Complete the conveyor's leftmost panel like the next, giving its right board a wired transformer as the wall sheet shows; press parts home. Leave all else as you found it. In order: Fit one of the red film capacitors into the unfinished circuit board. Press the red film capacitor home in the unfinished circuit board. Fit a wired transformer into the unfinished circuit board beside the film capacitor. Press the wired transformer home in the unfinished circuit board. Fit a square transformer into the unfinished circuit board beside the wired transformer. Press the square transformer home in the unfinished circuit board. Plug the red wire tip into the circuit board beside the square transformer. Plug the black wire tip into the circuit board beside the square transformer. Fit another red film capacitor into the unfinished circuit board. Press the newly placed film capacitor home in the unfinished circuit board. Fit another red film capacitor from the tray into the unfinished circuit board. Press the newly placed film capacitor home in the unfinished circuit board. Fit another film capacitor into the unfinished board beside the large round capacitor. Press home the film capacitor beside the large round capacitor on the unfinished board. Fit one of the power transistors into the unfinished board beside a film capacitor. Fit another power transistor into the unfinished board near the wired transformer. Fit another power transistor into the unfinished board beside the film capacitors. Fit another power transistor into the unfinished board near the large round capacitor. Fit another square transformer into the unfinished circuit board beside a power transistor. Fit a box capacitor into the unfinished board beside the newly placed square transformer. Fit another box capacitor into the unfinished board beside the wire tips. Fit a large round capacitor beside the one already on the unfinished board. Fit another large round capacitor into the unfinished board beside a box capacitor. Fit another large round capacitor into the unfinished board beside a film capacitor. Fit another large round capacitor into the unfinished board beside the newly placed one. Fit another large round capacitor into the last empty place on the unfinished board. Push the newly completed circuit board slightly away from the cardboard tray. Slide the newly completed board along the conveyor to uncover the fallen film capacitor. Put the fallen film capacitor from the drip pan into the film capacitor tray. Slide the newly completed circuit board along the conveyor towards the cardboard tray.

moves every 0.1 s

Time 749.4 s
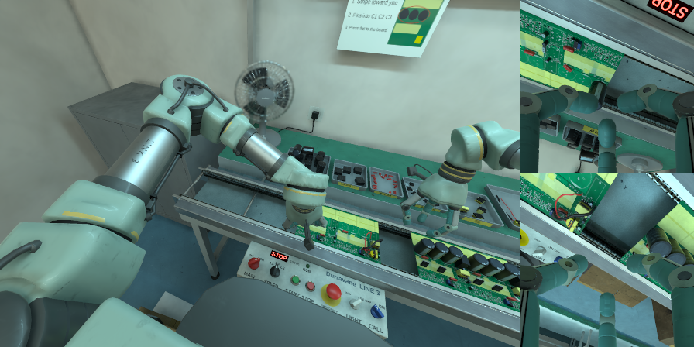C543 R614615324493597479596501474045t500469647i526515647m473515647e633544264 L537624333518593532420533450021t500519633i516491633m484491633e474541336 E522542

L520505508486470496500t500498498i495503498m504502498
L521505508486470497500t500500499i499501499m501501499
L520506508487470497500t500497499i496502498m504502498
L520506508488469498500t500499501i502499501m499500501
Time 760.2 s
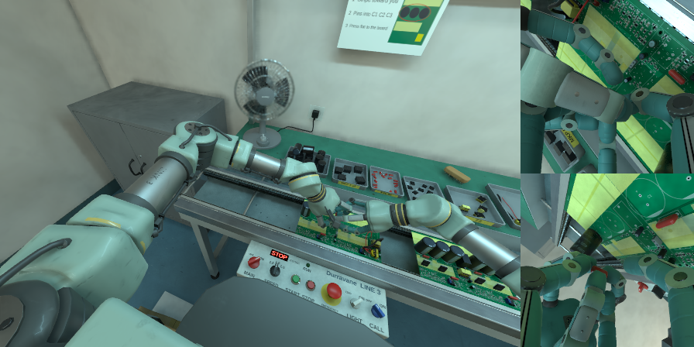C543 R568634341428561534475523406038t500473647i523513647m477514647e635591250 L567635344561579506443550434011t500513632i512493632m488494632e472565337 E522542

Rt500506500i494497500m505497500
Rt500506500i495497500m505497500
Rt500507500i494497500m505497500
Rt500501499i494497499m505497500
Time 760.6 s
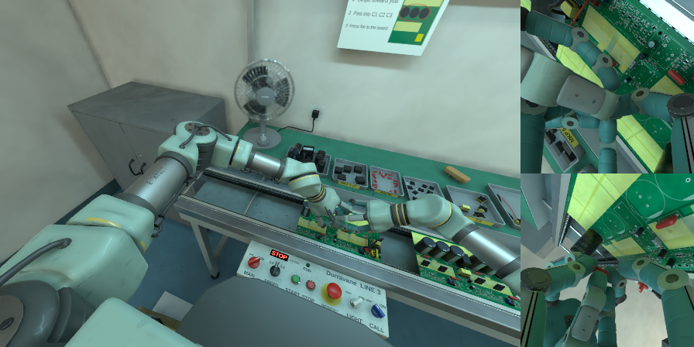C543 R569634341428560534475524406027t500476648i517510647m482510647e635591250 L567635344561579506443550434011t500514632i512493632m488494632e472565337 E522542

Ri494497500m505497500
Ri495497500m505497500
Ri495497500m505497500
Ri495497499m505497499
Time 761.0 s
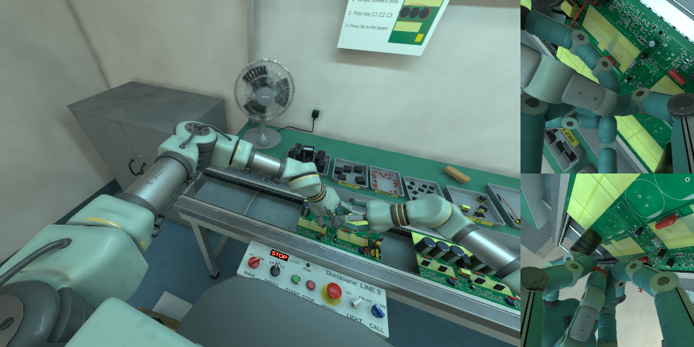C543 R569634341428560534475523406020t500474647i511507647m487508647e635591250 L567635344562579507443550434011t500514632i512493632m488494632e472565337 E522542

Ri495497499m505497499 Li498503499m504502497
Ri495497499m506497499
Ri496497500
Ri501500500m506497499
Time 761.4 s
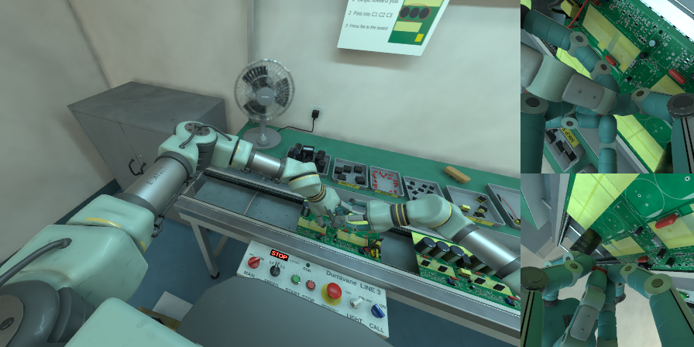C543 R569634340428560534475523406015t500474647i508505647m489506648e635591250 L567635344562579507443550434011t500514633i512494632m488494632e472565337 E522542

Ri501500500m506496499 Li497502498
Rm507496499
Rt500504499i495497498m505497497
Rt500508497i491495495m509495494 Lm503501498
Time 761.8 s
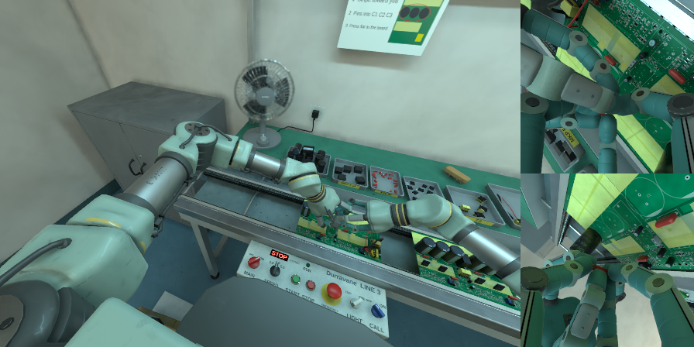C543 R568633340428560534475523406014t500474647i508505647m491505648e635591250 L567635344562578507443550434011t500514633i512494632m489494632e472565337 E522542

Rt500511495i486492492m513492490
Rt500512495m514492491
hold
Ri490492493m512493492
hold
Ri490491493m512493493
hold
